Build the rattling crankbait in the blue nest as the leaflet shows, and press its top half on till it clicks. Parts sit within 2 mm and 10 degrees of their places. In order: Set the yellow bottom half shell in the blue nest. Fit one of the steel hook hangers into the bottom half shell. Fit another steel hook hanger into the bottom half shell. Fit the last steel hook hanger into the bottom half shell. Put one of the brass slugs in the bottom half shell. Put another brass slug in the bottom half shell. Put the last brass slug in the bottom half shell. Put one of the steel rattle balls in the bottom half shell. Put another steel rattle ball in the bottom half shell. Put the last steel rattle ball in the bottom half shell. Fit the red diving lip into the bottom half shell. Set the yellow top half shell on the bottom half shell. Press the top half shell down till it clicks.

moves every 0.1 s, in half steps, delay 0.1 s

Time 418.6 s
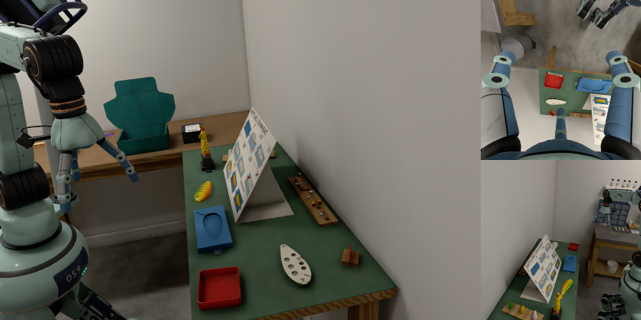C524 R416580403500600500520500598142t500418647i571541647m429541647e350516459

hold
B504500505
B514499516
B528499531
B541499546
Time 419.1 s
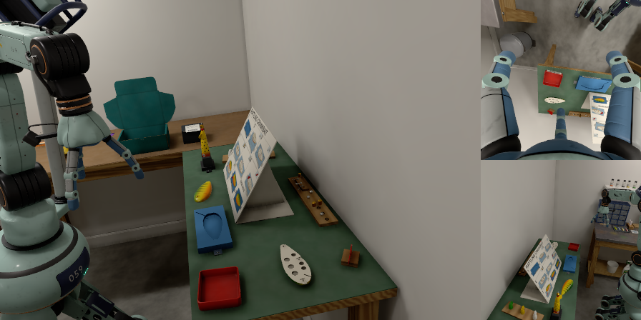C524 R421580405501600500517500599142t500418647i571541647m429541647e352516459

B551500557
B558500565
B560500568
B559500567
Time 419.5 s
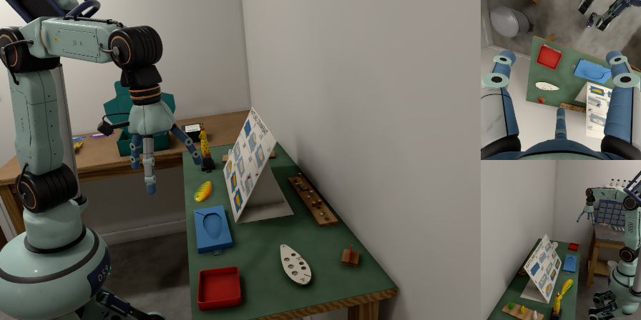C524 R454580417500600500499500600142t500418647i571541647m429541647e374516457

B555500563
B547500554
B537500543
B524500529
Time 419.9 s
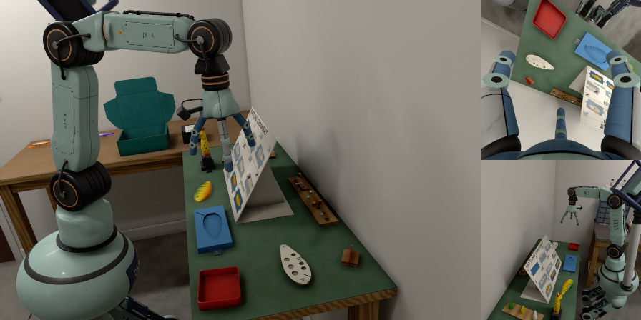C524 R485581435500600500481500598142t500418647i571541647m429541647e399516460

B511500513
hold
hold
hold
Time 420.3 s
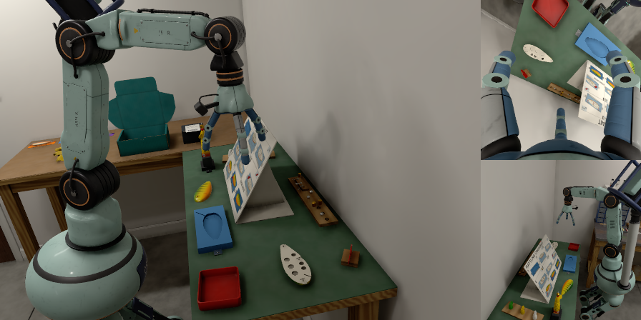C524 R489580439500600500477500597142t500418647i571541647m429541647e406516462

hold
hold
hold
hold
R506514496500512500500t500509500i492495500m508495500
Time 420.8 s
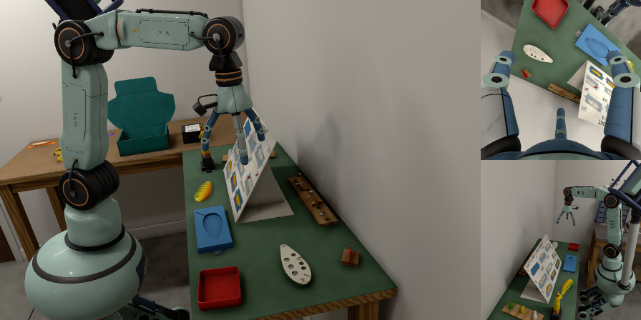C524 R489580439500600500477500597142t500418647i571541647m429541647e406516462

R512528492500528500500t500512500i490494500m510494500
R518540489500550500500t500511500i490495500m510495500
R521546488500570500500t500508499i491495499m509495499
R523548489500582500500t500506500i491495500m509495500
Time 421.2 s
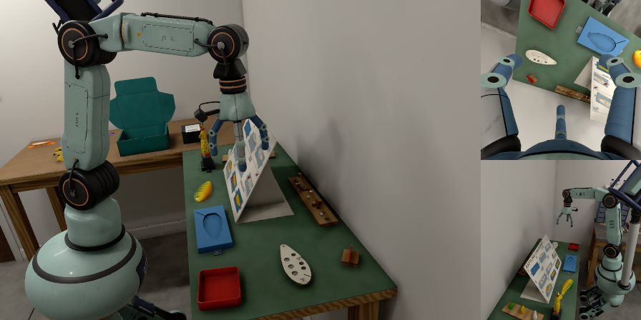C524 R492586438500600500499500600125t500429647i561535647m439535647e409516461

R521546488500584500500t500505500i491494500m509494500
R518542489500584500500t500506500i490494500m510494500
R518538490500584500500t500507500i491495500m509495500
R518536490498586499500t500508500i496498500m504498500
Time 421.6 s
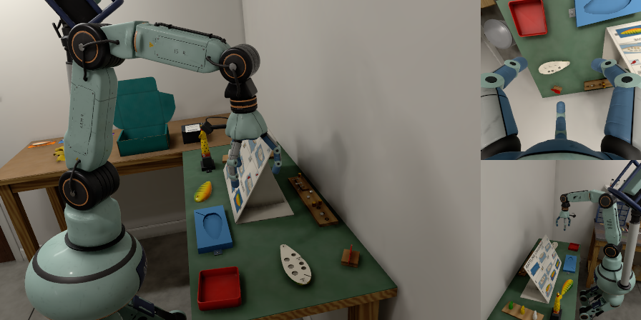C524 R496596435500600500558500581104t500436647i551529647m449529647e415518459

R516536490498586499500t500508500i496498500m504498500
R515534491501586498500t500505500i499500500m501500500
R515534491501586498500t500506500i486492498m514492498
R515534491500584500500t500501500i499499500m501499500
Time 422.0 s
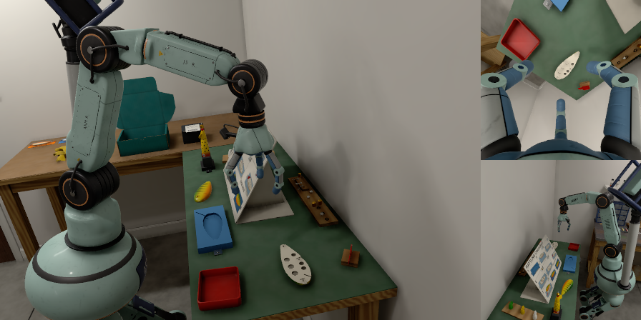C524 R500604433500600500596500529090t500446647i545526647m455526647e420520458

R515532491500586500500t500503500
R515532491500586500500t500501500
R515532491500584500500
R515532491500584500500m499501500
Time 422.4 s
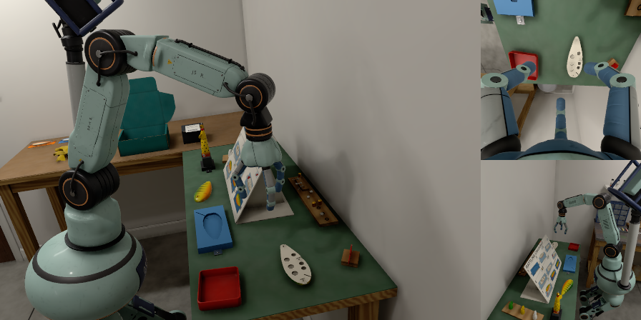C524 R504611431500600500593500464084t500449647i543525647m457525647e425523456

R515530491498586499500
R513532491500586500500
R515532491500586500500
R515534491498586499500
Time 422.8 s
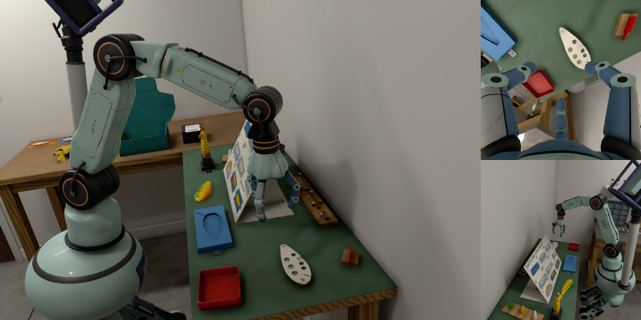C524 R507618429500600500552500415085t500449647i544525647m456525647e430525454

R515534491498586499500
R515534491501586498500
R518534490501586498500
R518538490500584500500
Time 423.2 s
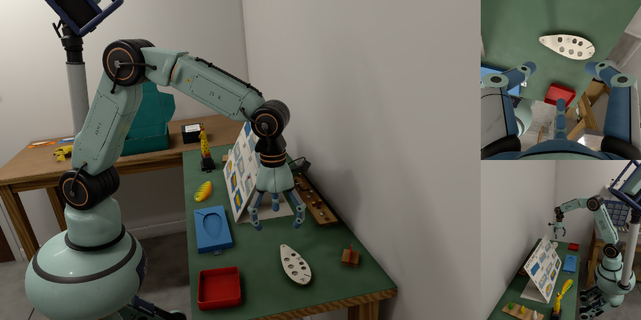C524 R510626427500600500489500401085t500449647i544525647m456525647e435529452

R518540490500584500500
R518542490498586499500
R518546489498586499500
R516550490500580500500
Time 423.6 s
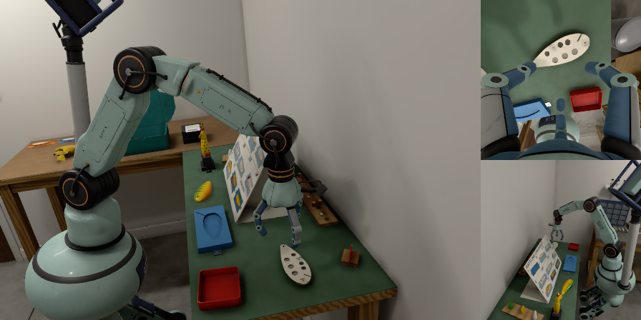C524 R514634425500600500431500427085t500449647i544525647m456525647e441533450

R513552491500570500500
R509542495500546500500
R503530499498522499500
R500516500
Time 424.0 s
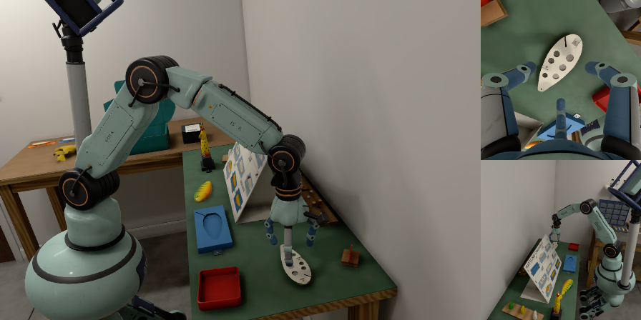C524 R517645423500600500405500470085t500449647i544525647m456525647e447539448

hold
hold
hold
hold
R498510499
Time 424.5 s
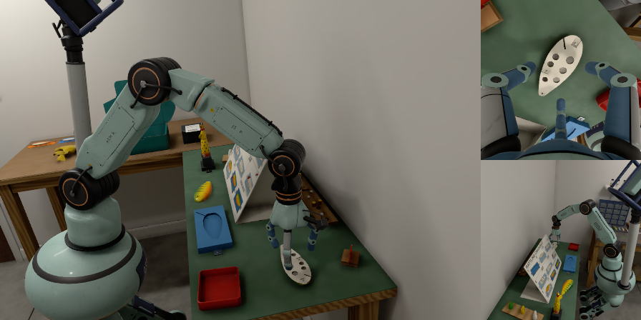C524 R517647423500600499404500473085t500449647i544525647m456525647e448539448

R498520499500502500500
R499528497
R499532497500502500500
R499532497
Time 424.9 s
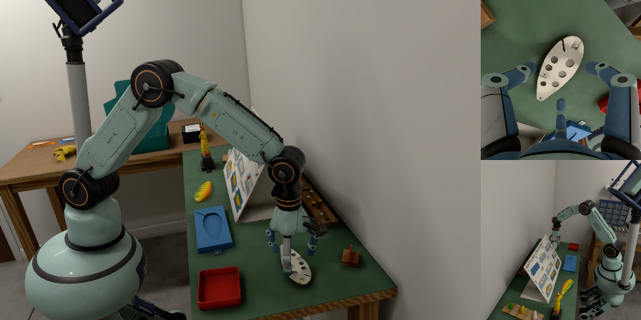C524 R517652423500600499404500474085t500449647i544525647m456525647e449541447

R498528499
R500520500
R500514500
hold
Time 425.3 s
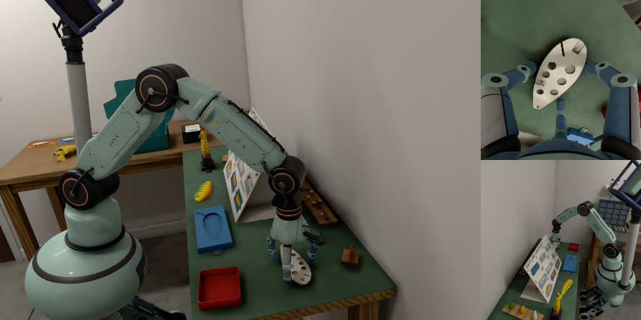C524 R517657423500600500403500474085t500449647i544525647m456525647e451543446

R500502500
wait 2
Rt500512500i490494500m510494500
hold
Rt500512500i490494500m510494500
